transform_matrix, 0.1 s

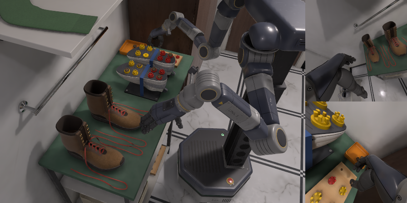R 439 -421 69, 0 0 -100, 99 -17 0, 30, tips 15 24 124, 24 69 126, 7 69 125, -10 40 66, -22 40 59. L 403 441 411, 0 0 -100, -100 0 0, 96, tips 15 12 123, 21 -106 124, 4 -106 125, -13 -107 122, -28 -104 102. Base. Camera 427 972 1144, 1 -65 -76, -100 -3 1
right matrix: 0.170 0.985 0.003 0.439 0.985 -0.170 -0.005 -0.421 -0.004 0.004 -1.000 0.069; gripper: 0.030; thumb: 0.015 0.024 0.124; index: 0.024 0.069 0.126; middle: 0.007 0.069 0.125; ring: -0.010 0.040 0.066; little: -0.022 0.040 0.059
left matrix: 0.000 -1.000 0.000 0.403 -1.000 0.000 0.002 0.441 -0.002 0.000 -1.000 0.411; gripper: 0.096; thumb: 0.015 0.012 0.123; index: 0.021 -0.106 0.124; middle: 0.004 -0.106 0.125; ring: -0.013 -0.107 0.122; little: -0.028 -0.104 0.102
base: 0.000 0.000 0.000

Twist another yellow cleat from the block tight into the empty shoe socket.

right matrix: 0.208 0.978 -0.003 0.403 0.978 -0.208 -0.003 -0.412 -0.003 -0.002 -1.000 0.067; ring: -0.010 0.040 0.065; little: -0.022 0.039 0.060
left matrix: 0.000 -1.000 0.001 0.403 -1.000 0.000 0.002 0.441 -0.002 -0.001 -1.000 0.411
